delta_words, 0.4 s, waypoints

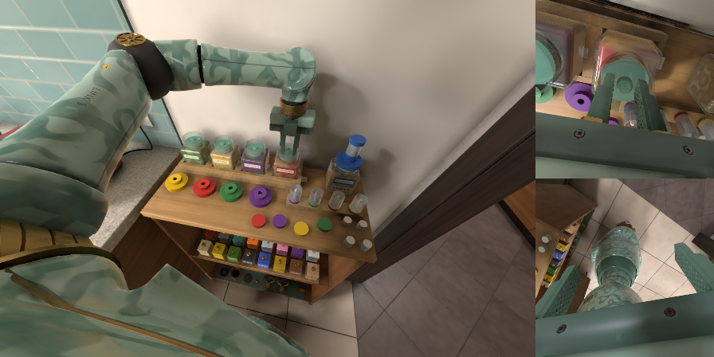R 404 140 -37, 1 100 0, 55 -1 -83, 110. L 63 342 424, 0 100 0, 98 0 -20, 25. Base. Head 27 48. Camera 464, 0 74 67, 100 0 0

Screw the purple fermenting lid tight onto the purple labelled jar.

R right 0 L left 15 up 33 near 16 ccw 3 B500500500 E500500
